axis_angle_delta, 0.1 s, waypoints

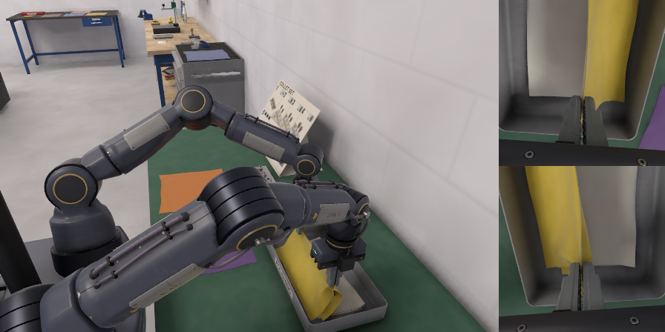R 610 -93 951, 0 0 -100, 100 -2 0, 2. L 615 96 950, 0 0 -100, -100 2 0, 3. Base. Camera 261 -570 1596, 25 82 -51, 96 -29 0

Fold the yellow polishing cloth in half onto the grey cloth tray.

right position: 1.0 0.0 -1.2; rotation: 0.07 -0.19 -0.98 1.6; gripper: 0.0
left position: 0.9 0.0 -1.1; rotation: -0.01 -0.15 -0.99 2.0; gripper: 0.6
base: 0.0 -0.1 0.0
